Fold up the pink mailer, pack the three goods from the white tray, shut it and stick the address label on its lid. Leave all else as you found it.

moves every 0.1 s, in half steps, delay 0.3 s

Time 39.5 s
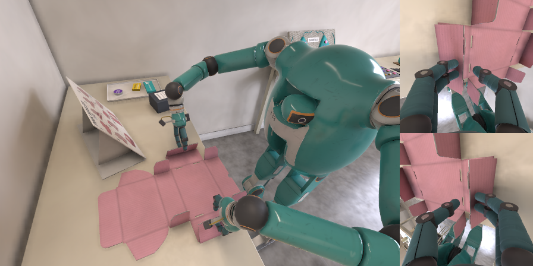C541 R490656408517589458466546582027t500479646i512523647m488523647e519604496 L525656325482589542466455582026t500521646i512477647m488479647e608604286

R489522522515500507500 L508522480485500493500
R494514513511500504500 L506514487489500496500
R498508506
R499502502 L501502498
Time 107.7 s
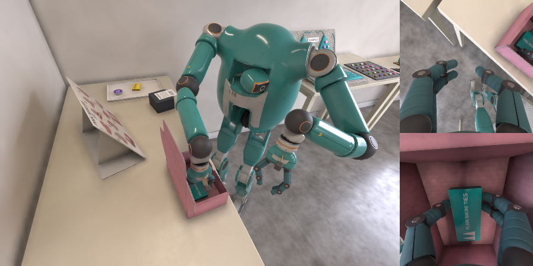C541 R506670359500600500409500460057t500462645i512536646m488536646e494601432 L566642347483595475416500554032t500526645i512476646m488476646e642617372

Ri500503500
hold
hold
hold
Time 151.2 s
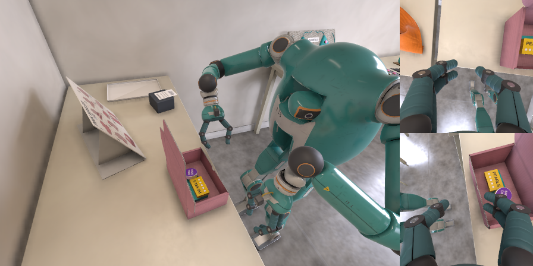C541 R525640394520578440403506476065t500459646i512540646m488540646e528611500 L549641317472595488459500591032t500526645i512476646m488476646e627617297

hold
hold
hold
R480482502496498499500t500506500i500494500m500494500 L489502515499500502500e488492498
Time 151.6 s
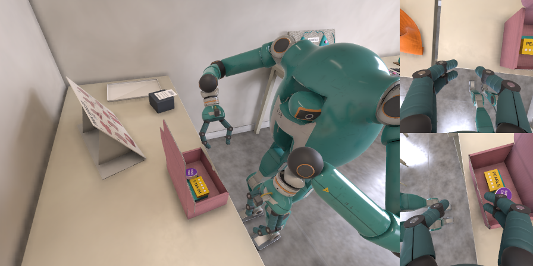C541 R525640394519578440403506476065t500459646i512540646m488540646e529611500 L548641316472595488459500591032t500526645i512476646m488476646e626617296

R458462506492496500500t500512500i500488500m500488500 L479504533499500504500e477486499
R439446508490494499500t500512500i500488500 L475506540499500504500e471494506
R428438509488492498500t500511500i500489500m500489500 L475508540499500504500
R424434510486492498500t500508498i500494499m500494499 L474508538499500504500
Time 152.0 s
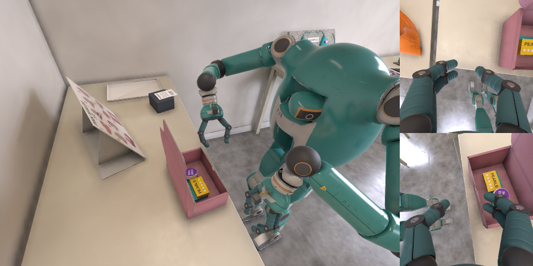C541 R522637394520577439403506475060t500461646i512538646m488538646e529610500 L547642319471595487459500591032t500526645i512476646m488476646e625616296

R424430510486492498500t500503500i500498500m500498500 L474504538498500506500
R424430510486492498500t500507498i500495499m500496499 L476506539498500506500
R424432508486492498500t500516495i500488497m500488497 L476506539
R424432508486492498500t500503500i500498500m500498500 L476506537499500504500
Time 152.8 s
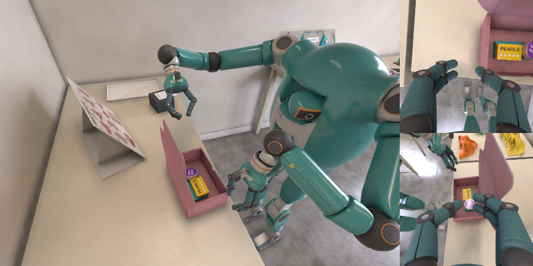C541 R490607398531562428407503463021t500483643i512520645m488520645e521598492 L535645335465592485459500591032t500526645i512476646m488476646e612619303

R453506463 L475504534498500506500e473500519
R474510475 L487504523
hold
hold
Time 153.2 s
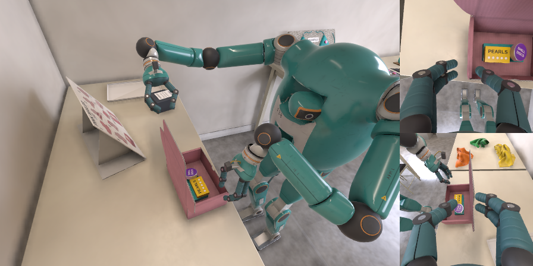C541 R474600394534557425409501459033t500475645i512524646m488524646e516588477 L529646344462591483460500591032t500526645i512476646m488476646e605621308

hold
hold
hold
hold
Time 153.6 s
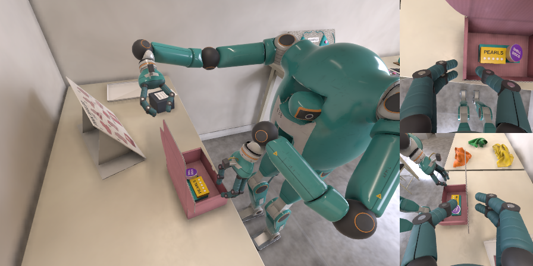C541 R472601392533557425408501460033t500475645i512524646m488524646e515586471 L528646345461590483460500591032t500526645i512476646m488476646e603621310

R498502499
hold
R500500500
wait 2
R505508489t500504500i500496500m500496500 L496512499t500498500i500501500m500501500
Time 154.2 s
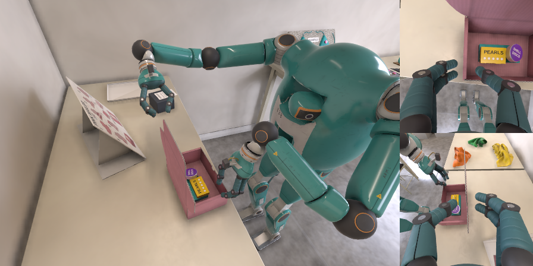C541 R472601392533557425408501460033t500475645i512524646m488524646e515586471 L528646345461591483460500591032t500526645i512476646m488476646e603621310

R508516480 L495524496t500488497i500509498m500508498
R510520474t500504500i500496500m500496500 L493534496t500497500i500502500m500502500
R510516474 L491538495t500487496i500511497m500510497
R510518476t500512496i500491497m500491497 L489542495t500503501i500498501m500498501
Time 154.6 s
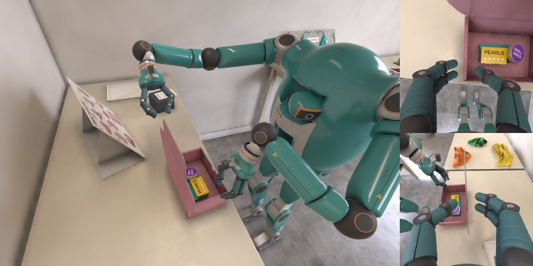C541 R473602390533557425408501460030t500476645i512523646m488523646e516586471 L528648345461591483460500591031t500525645i512476646m488477646e604621310

R510518476t500503499i500497499m500498499 L489542495
R510518474t500512496i500491497m500491497 L493536496t500507503
R510516476t500495502i500503502m500503502 L495528496m500498501
R506510487 L496514499
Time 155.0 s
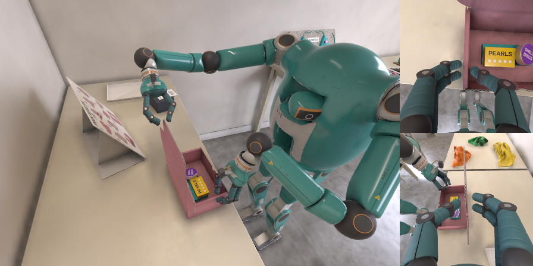C541 R475606386533557425408501460021t500481645i512519646m488519646e516589469 L526655344461591483460500591015t500515643i512484645m488483645e606624311

hold
L500500500
hold
Rt500503500i500496500m500496500 Lt500495500i500503500m500504500
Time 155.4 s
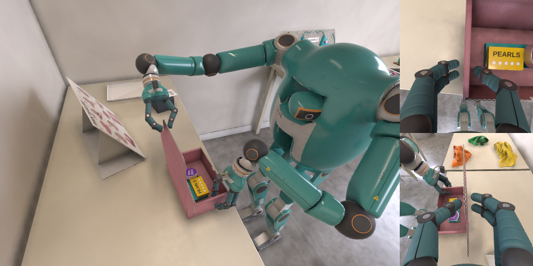C541 R477609381533557425408501460018t500482645i512517646m488517646e517591466 L525662343461591483460500591026t500522646i512479646m488479646e607626312

Rt500504500i500495500m500495500 Lt500494500i500504500m500505500
Ri500495500m500495500 Lt500494500i500504500
Rt500504500i500495500m500495500 Lt500494500i500504500m500505500
Rt500504501i500495500m500495500 Lt500494500i500504500m500505500
Rt500504501i500495500m500495500 Lt500494500i500504500m500505500
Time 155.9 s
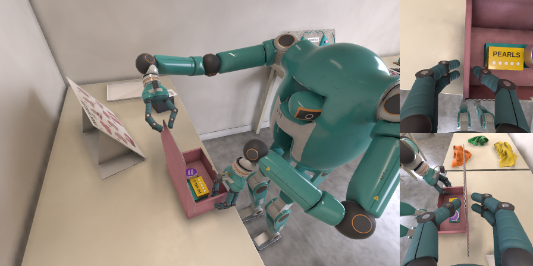C541 R476609381533557425408501460016t500483645i512516647m488516647e517591467 L525662343461591483460500591021t500519646i512481646m488481647e607626312

Rt500504500i500495500m500495500 Lt500494500i500504500m500505500
Rt500506500i500494500m500495500 Lt500500499i500504500m500505500
Rt500506500m500495500 Li500504500m500500499
Rt500501499i500499499m500499499 Lt500492497i500503499m500505498
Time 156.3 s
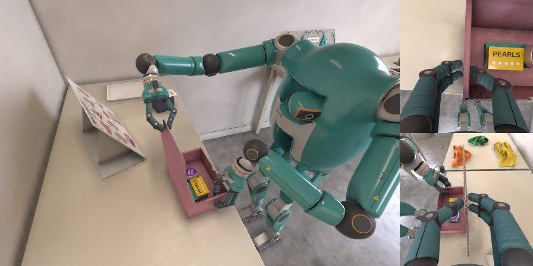C541 R476609381533557425408501460006t500487646i512510647m488510647e517591467 L525662343461591483460500591009t500513646i512485646m488487647e607626312

Rt500511494i500490495m500491495 Lt500479491i500511495m500513494
R501500498t500522486i500482490m500482490 Lt500470483i500519490m500521490
Rt500529481i500477487m500477487 Lt500469481i500522488m500524488
R505500504498500508500
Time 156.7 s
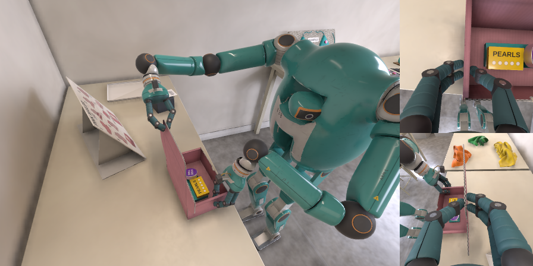C541 R476609381533557425408501460000t500490647i512507648m488507647e517591467 L525662343461591483460500591007t500512646i512488647m488488646e607626312

R511500505492500519500 Lt500471482i500522489
R514502509488500526500t500527483i500477487
R516504509486500531500
R518506510485500535500e515534559
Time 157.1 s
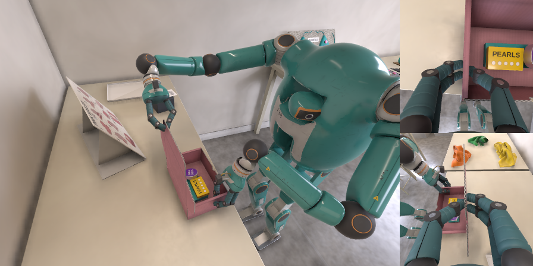C541 R477609381533557425408500460000t500492644i512506646m488506646e517592468 L525662343461591483460500591003t500509645i512489646m488489646e607626312

R518506510483500535500
R518508510485500535500
R516510509485500535500i500475486m500481489
R516512509485500535500
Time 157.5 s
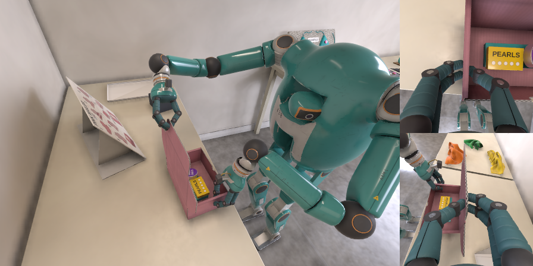C541 R480609382521556420411478461000t500492644i512506646m488505645e519600480 L525662343461591483460500591003t500509645i512489646m488489646e607626312

R514514510485500535500
R512516510485500535500
R510520507487500536500i500472485
R510522507487500536500
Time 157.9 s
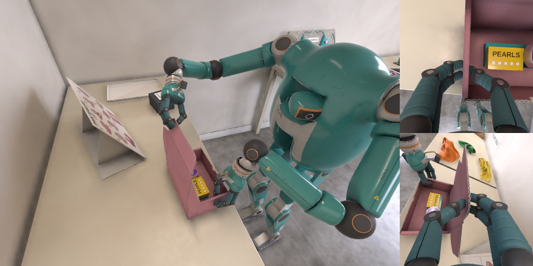C541 R484610384505548413422448467000t500492644i512508647m488504645e524608490 L525662343461591483460500591003t500509645i512489646m488489646e607626312

R510526509487500536500t500525484i500470483m500481490
R510526509487500536500
R508528509488500534500
R506528508488500534500
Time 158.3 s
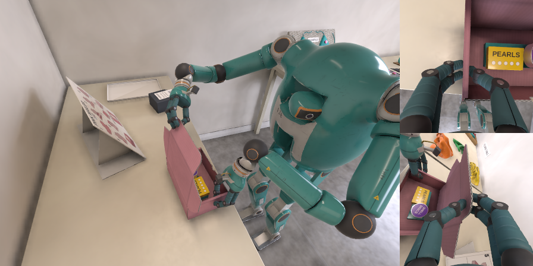C541 R487611385493537408438425474000t500493644i512510647m488504645e531616496 L525662343461591483460500591003t500509645i512489646m488489646e607626312

R504528507487500536500
R501528504487502536500
R499528504488502534500
R498528506488502534500t500525485i500472484m500479488
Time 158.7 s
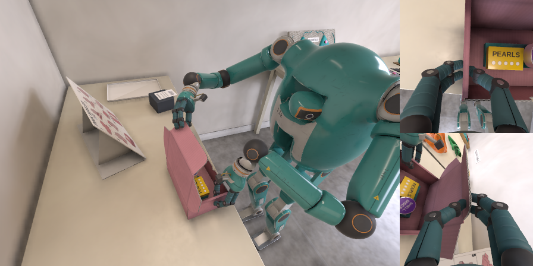C541 R490614386487525404457411482000t500493644i512509647m488505646e539624500 L525662343461591483460500591003t500509645i512489646m488489646e607626312

R498528506487502536500
R499528504487500536500
R499526504488500534500
R497526503486502533500
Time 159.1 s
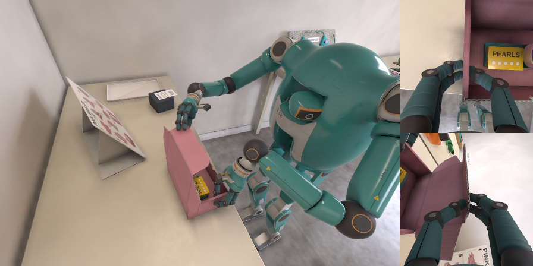C541 R491618387481508402485401494000t500493644i512508647m488505646e547633500 L525661343461591483460500591003t500509645i512489646m488489646e607626312

R494526505485502535500
R493526502485502535500
R491526501486502533500
R491526501488502534500
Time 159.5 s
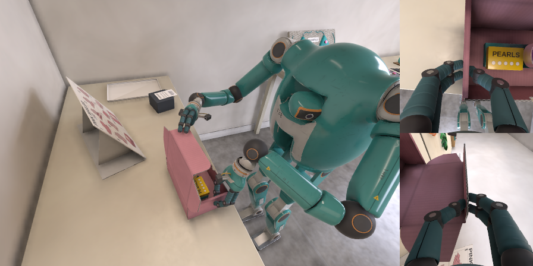C541 R492621387481492402512401506000t500493644i512507646m488505646e557643492 L525661343461591483460500591003t500509645i512489646m488489646e607626312

R491524501488502534500
R491522501487500529500
R491518501492500520500
R493506502501502496500
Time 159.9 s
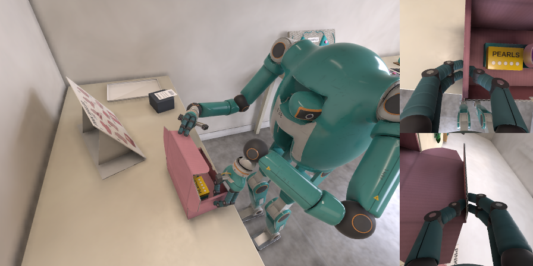C541 R492624387484478404534407516000t500493644i512507646m488506646e564649480 L525661343461590483460500591003t500509645i512489646m488489646e607626312

R495496503512502474500
R497492503516500467500e487492555
R497490503517500465500
R497490503516500463500
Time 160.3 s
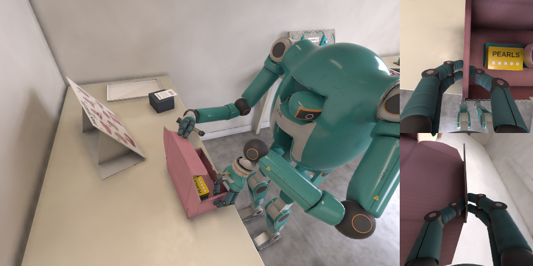C541 R491626386488469406548415522000t500492644i512507646m488506646e564649475 L525661343461591483460500592003t500509645i512489646m488489646e607626312

R497488503516500463500
R495488503516500463500 Lt500472483i500523488
R494488500517500464500
R492488500517500464500
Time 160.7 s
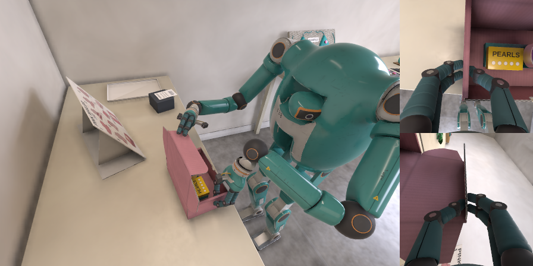C541 R491623386482484403525404511000t500492644i512506646m488506646e560646486 L525661343461591483460500592003t500509645i512489646m488489646e607626312

R490488499516498463500
R489488496516498463500
R489488496517500465500
R489488496517500465500
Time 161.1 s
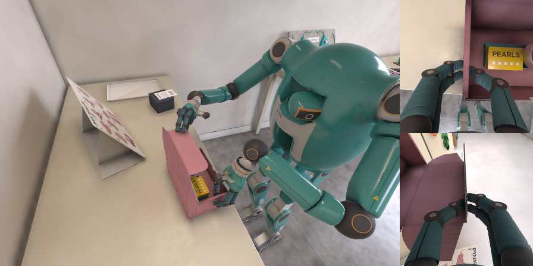C541 R490620386480501402499400500000t500492644i512506646m488506646e550637497 L525661343461591483460500591003t500509645i512489646m488489646e607626312

R489488496517500465500
R490490497514500469500
R492492500511500476500
R496498501506500487500
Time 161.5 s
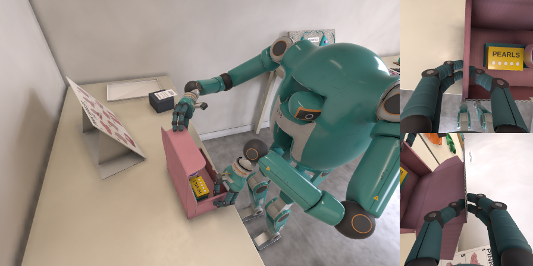C541 R488617386483516403473404489000t500492644i512506646m488506646e540626500 L525661343461591483460500591003t500509645i512489646m488489646e607626312

hold
hold
R499502502t500520489i500481489m500483491 L500500500t500478488i500518491m500518491
Rt500507497i500493497m500494497 L500498500t500492497i500506498m500507498
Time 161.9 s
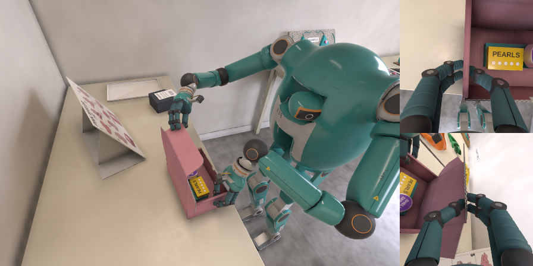C541 R486615385486526405457411482000t500492645i512506646m488505646e535620500 L525661343461591483460500591003t500509645i512489646m488489646e607626312

R499502504t500499500i500501500m500501500 Lt500501500i500499500m500499500
R501500504t500498500i500502500m500502500 L500496500t500502500i500498500m500498500
R501500504t500497500i500503500m500503500 Lt500503500i500497500m500497500e497492495
R500498506t500496500i500503500m500503500 L500492500t500503500i500496500m500496500
R502492521503498497500t500488500i500513500m500513500 L502472501501500498500t500514499i500488500m500488500
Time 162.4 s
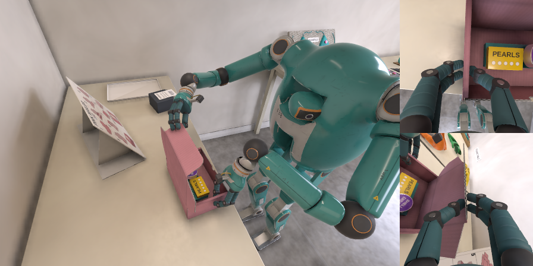C541 R486615386486526405457412482000t500490645i512508647m488507647e535620500 L525661343461591483460500591007t500511646i512487646m488488647e607626312

R505484544504498493500t500487500i500515500m500515500 L506450502501502498500t500512499i500490500m500490500
R506476562506500487500t500489500i500512500 L503434497501510498500
R504476570509502484500 L501432490501520498500t500503500
R494484548517504480500 L498448485500530500500
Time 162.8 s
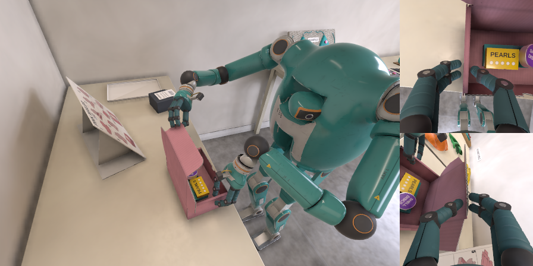C541 R487614389487528405456413480015t500483645i512515647m488515647e535619502 L525657343462591483460500592022t500520646i512480646m488480647e606624311

R481496519524506476500 L496466480499534502500
R474500504527508475500 L494474477501536502500e519472466
R474502503527508475500 L494474479501536502500e518470468
R474502504529508475500 L494474479501536502500
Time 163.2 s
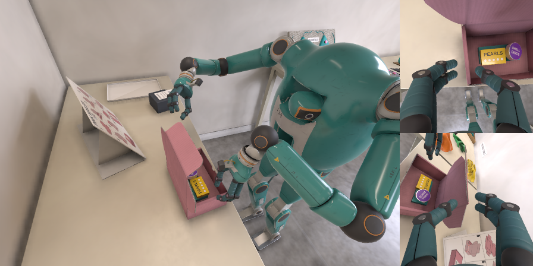C541 R486610401489539408444421473033t500475645i512524647m488524647e536612511 L525644341460591490476500597032t500525645i512476646m488476647e604618307

R474502504529508475500 L494472479499536504500
R474504503527508475500 L494474479499536504500
R474504503527506475500 L494474479501536502500
R474504503529506475500 L492474479501536502500
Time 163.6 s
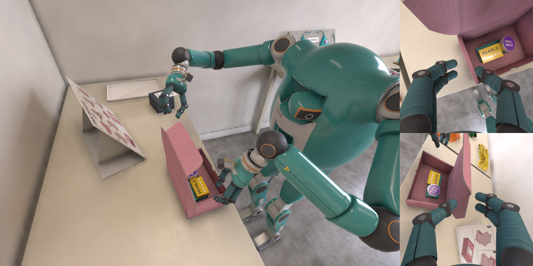C541 R480610403493558419429440463033t500475645i512524647m488524647e528601507 L524638337457590502503499600033t500525645i512475646m488476647e608612300

R474504503529508475500 L492472479499536502500
R472504502529508475500 L494474479499536502500
R472504504526508477500 L494474479499536502500
R472506502526508477500 L494474479499536502500
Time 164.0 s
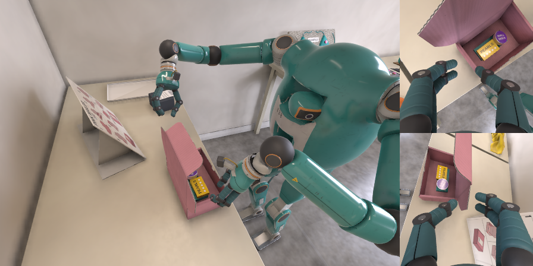C541 R475612404502574433417464458033t500475645i512524647m488524647e521592498 L522632333458589515531499595033t500525645i512475646m488476647e611607296

R475510501526508477500 L494474479499536502500
R486522491520506483500 L492474479501536502500
R496534484513504491500 L492474479501536504500
R502526488 L493472481499536504500
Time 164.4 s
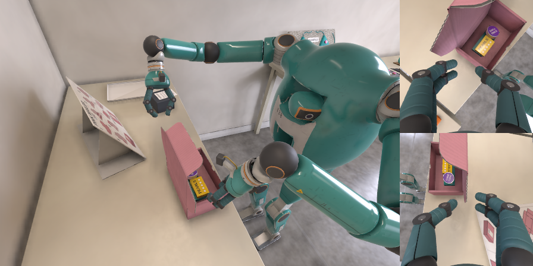C541 R469613405513585448410489458033t500475645i512524647m488524647e516584484 L521626329462589526555499583033t500525645i512475646m488476647e610603294

R499508496 L493472481499536502500
R500500500500500500500 L493474481499536502500
L487478479499534502500
R500500500 L467486477498532501500
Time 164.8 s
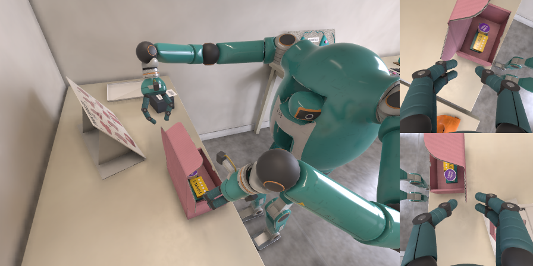C541 R468618403518588455408498460033t500475645i512524647m488524647e515582474 L520619324469588536576500565033t500525645i512475646m488476647e607598294

L446496479498526501500
L438506485499514502500
L445514489
L468512494498500499500
